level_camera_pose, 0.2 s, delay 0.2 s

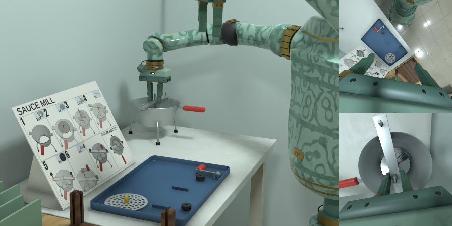R -48 466 1999, 0 100 0, -93 0 37, 26. L 105 141 1405, 0 100 0, 23 0 -97, 110. Base. Camera 612, 0 25 97, 100 -1 0
R488617750500600500407500537026 L526535601500600500523500403110 B500500500

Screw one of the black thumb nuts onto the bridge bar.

R488615750500600500407500537041
